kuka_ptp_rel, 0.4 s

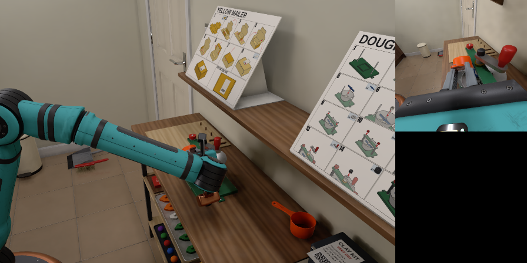R joints 15 18 97 72 96 54, 788 25 162, 3 97 -23, 99 0 14, 18. Base. Camera 557 -900 722, 23 86 -45, 96 -27 -2

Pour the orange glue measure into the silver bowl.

PTP_REL {A1 -0.29, A2 -0.37, A3 -0.45, A4 -1.32, A5 -0.85, A6 0.77}
GRIP(0.1)
